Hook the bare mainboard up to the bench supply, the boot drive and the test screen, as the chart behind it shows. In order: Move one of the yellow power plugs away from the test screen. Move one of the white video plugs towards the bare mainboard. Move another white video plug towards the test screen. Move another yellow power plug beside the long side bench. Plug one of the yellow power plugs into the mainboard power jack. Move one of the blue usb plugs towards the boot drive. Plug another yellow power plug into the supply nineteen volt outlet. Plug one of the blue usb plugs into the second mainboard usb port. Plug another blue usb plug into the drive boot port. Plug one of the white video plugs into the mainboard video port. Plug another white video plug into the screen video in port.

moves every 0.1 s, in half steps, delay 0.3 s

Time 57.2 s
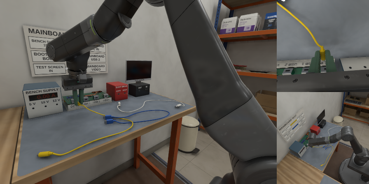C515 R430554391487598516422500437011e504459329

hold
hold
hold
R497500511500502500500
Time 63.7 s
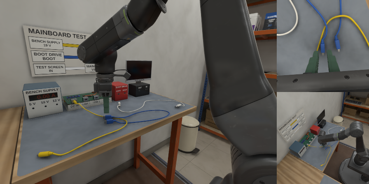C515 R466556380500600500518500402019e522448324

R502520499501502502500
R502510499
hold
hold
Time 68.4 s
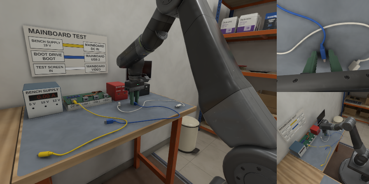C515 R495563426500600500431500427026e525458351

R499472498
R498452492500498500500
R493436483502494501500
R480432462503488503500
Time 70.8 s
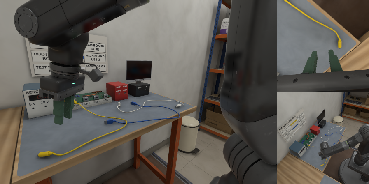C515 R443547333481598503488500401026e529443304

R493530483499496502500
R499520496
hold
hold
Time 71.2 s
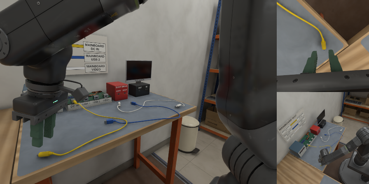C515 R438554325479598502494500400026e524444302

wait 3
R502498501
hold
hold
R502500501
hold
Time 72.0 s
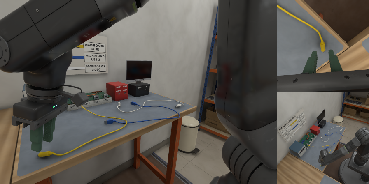C515 R438556325479598501494500400026e523445302

R502500501500498500500
R504512499
R506524498500498500500
R504528499
R504526499
R502522499
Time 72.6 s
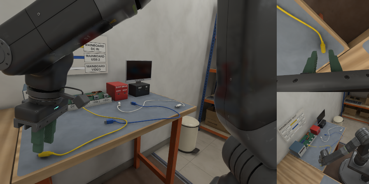C515 R438558324479598501495500400026e522445302

R502514501
R502506501
hold
hold
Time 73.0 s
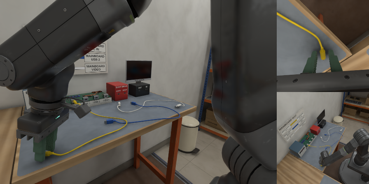C515 R438563324479598501496500400026e519446302

R502498499500500500474
hold
hold
R501500502
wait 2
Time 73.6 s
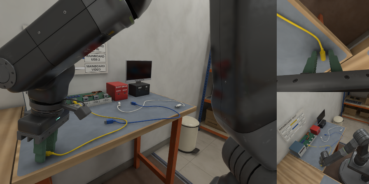C515 R439564324479598501496500400016e518447302

R502496501
R506476505501502502500
R511452507501504502500
R519428515501508502500
R528414525501512502500
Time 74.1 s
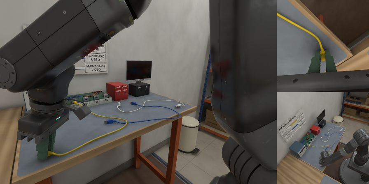C515 R439563325479598501495500400011e520446302

R535406531499514502500
R535404533499514502500
R536404535501514502500
R534406536503514503500
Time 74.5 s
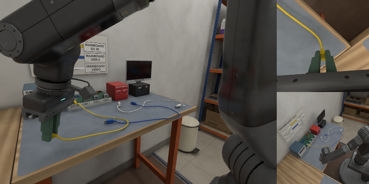C515 R442549328478597503490500401011e530443302

R534406536501514504500
R531404534501514502500
R528404536501516502500
R523404535501516502500
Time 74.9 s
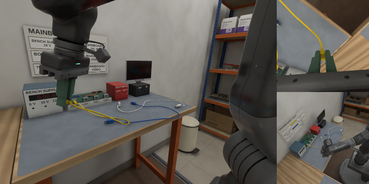C515 R451526336475597506478500403011e548439301

R518400532501514502500
R509400531502514501500
R487404525503514503500
R463418515501514504500
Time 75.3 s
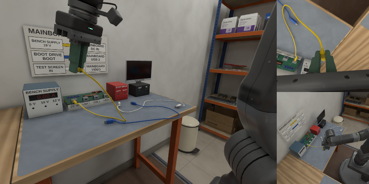C515 R456507343474596508468499405011e555438301

R436464503501514502500
R414512491501514502500
R410550486501514504500
R421568488503514503500
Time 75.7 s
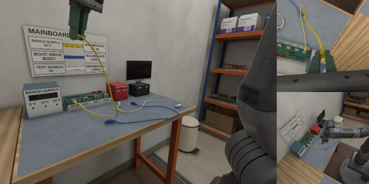C515 R452485348473596513457500410011e548439302

R433578491503514503500
R438584496501514504500
R446590502501514504500
R452592508501514504500
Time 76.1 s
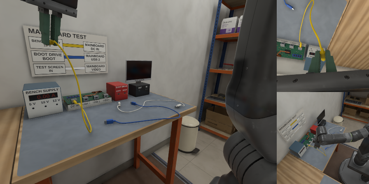C515 R435494346474595516448500415011e537441304

R457594515502514506500
R461594522503514503500
R468594531503512503500
R472592538501512504500
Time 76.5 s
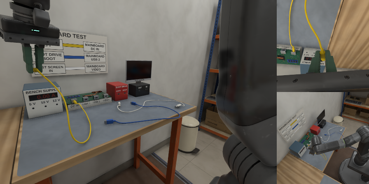C515 R422514347474595520439500421011e524445305

R477588549501514504500
R480582556503514503500
R481570562503514503500
R484558563503512503500
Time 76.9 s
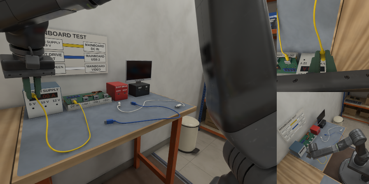C515 R413537354475594524430500428011e508452310

R483538560502510501500
R482520551502508501500
R486508536
R490502522
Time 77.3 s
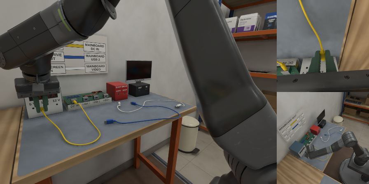C515 R409553368476593529423500436011e497460316

hold
R501498502
hold
hold
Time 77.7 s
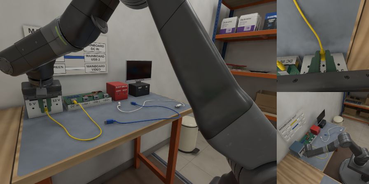C515 R406555375476592530422500438011e494462319

R495498512
R488498522
R487498521500502500500
R492496515501502502500
R491496513
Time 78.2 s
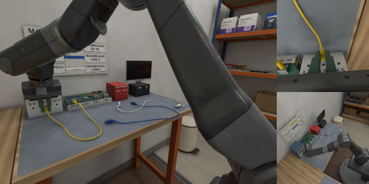C515 R405555377476592530422500438011e493464320

R491498513
R490496514
R488498516
hold
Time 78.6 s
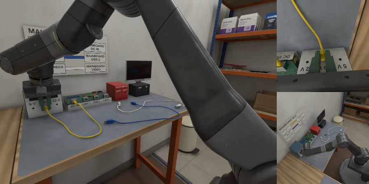C515 R402555380476592530421500438011e491466322

R493498511
hold
hold
R499498502
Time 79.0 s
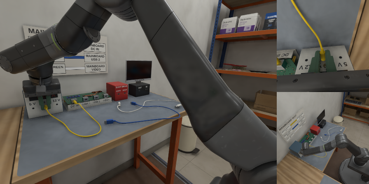C515 R401555381477593530421500438011e490467322

R502498499
R504496499
R504496499
hold
hold
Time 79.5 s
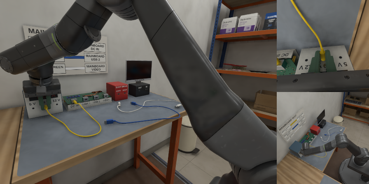C515 R401555381476592530421500438011e490467322

R504496499500500500510
R504496499500500500508
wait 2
R502498499
hold
R502492499
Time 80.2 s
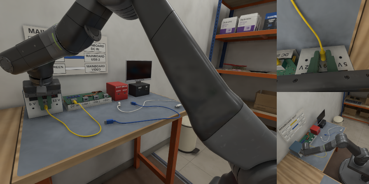C515 R401555381476592530421500438021e491466322

R502478499
R507464496499494498500
R518456490500486494500
R536458487501478489500
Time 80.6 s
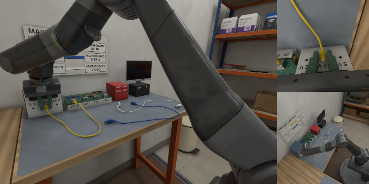C515 R401554381476592530421500438019e491466322

R553466482502472485500
R564474483504470484500
R568482483504468484500
R571488485504468484500
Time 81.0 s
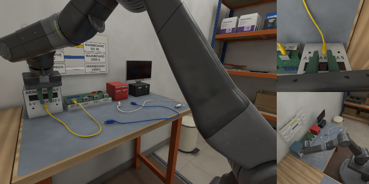C515 R407545379478594528430505429019e498460320

R571492487505470484500
R572494489506470486500
R572496489506470486500
R572498491508470485500
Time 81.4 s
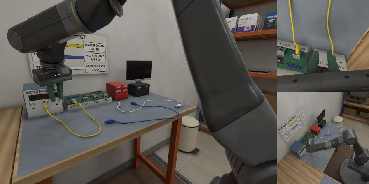C515 R421542375483595526450514414019e508453317

R572502491510470486500
R572504491511470488500
R573506492511472488500
R571510493511472488500
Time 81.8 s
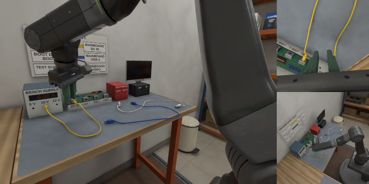C515 R435542373486595527471522407019e516449315

R571512493511472488500
R569516494512472490500
R567520494514472492500
R563524495515472493500
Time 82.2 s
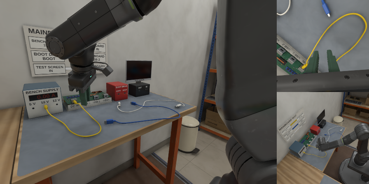C515 R450543371488594532494532405019e527444311

R557528495513474494500
R547532496511478495500
R531532499510482497500
R519530500506488498500
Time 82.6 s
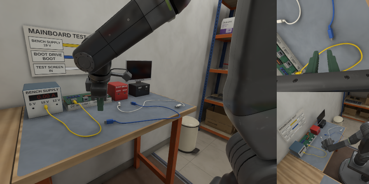C515 R466549370486591540520542411019e538441308

R510526499504494499500
R504516499502496499500
R501506498
hold
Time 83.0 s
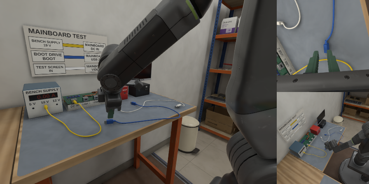C515 R472555369483589543530546417019e538441308

hold
hold
R500512500500502500500
R500526500500504500500
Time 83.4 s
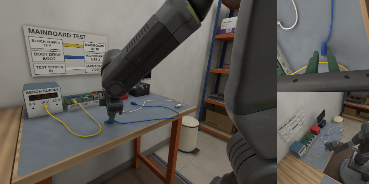C515 R473557369483588544532547418019e537441308

R500526500
R501518502
R498508507
R496504514
R495504516
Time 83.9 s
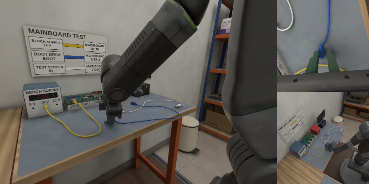C515 R472561369484588544531547417019e533442310

R496506516498500499500
R500506513486500494500
R500504506472500490500
R499502502466500492500
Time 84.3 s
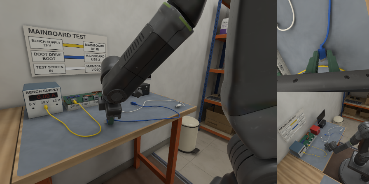C515 R471562371483588544531547417019e532443311

R500504500465498494500
R500504500463496501500
R500502500463496509500
R502500499464498513500
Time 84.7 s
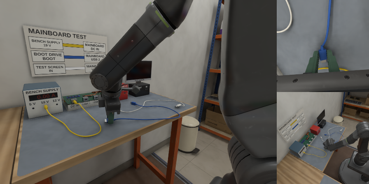C515 R471563373488595528533531411019e529444314

R502500499468498512500
R500500500481498508500
hold
R501498498498500501500
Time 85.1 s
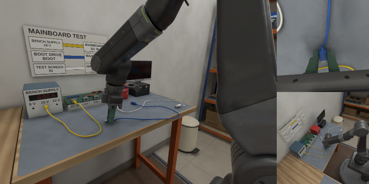C515 R471564373483598501534507406019e528445321

hold
hold
hold
hold
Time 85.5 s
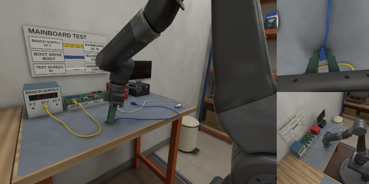C515 R471564373479598492535500406019e528446323

hold
R501500498
hold
hold
hold
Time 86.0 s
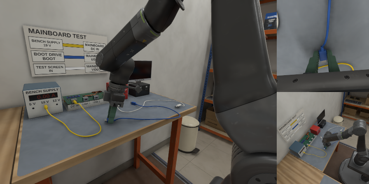C515 R471564373479598492535500406019e528446323

R502498499500500500491
R502498499500500500491
R500500500500500500491
R500500500
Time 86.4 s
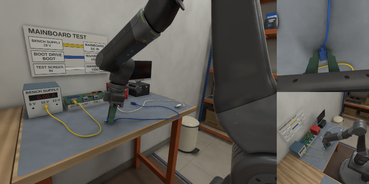C515 R471564373479598492535500406019e528446323

R502500499500500500491
R502498499500500500491
R502490499500504500491
R500474500502510499500
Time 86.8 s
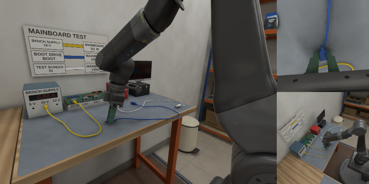C515 R471564373480598492535500406017e528446324

R499460502502518499493
R498454507499528498492
R496454514499534498492
R490458522501536498492
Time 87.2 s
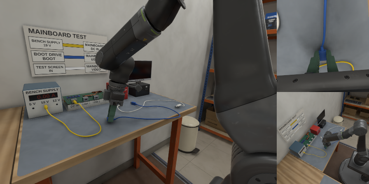C515 R471562373480598493531500405015e529445322

R484464530501536496500
R482474537499536496500
R479484542499538498500
R478490544501538498500
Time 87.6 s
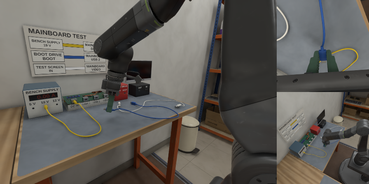C515 R469551377480598499504500400016e532444320

R478496544501536496500
R477502542499536498500
R475506543499538498500
R475510543499538498500
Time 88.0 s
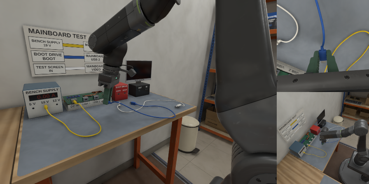C515 R465548386483598504479500402016e529445323

R475512543499536498500
R477514541499536498500
R476514539499536498500
R477514534498534499500
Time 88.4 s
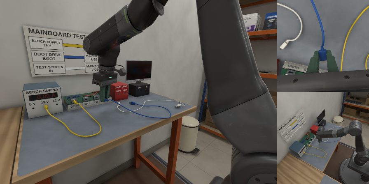C515 R458550397487599507449500414016e519451331

R478514530498530499500
R481510527499524498500
R484506524500516500500
R487502519
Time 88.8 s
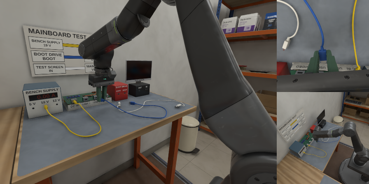C515 R454553404491599508430500428016e514455335

R491502513
hold
R500498500
hold
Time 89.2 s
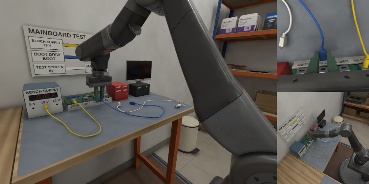C515 R450555410493599509422500438016e509460340

hold
hold
R497498511499502498500
R492500523499502496500
R490500522
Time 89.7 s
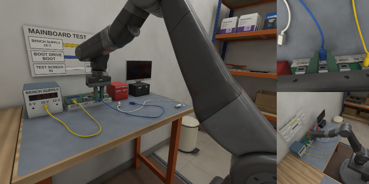C515 R449555410492599509422500438016e509460340

R490498516499500498500
R491498511
R491496511
R490496514
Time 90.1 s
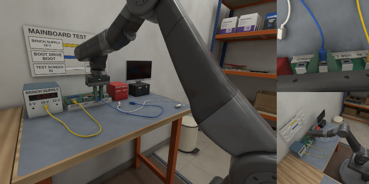C515 R447555415495600508421501438016e506464343

R486498517
R490498514
hold
hold
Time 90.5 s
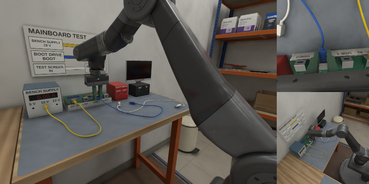C515 R446555416496600507421501438016e504466345

R497498503
R501498498
R503498497
hold
hold
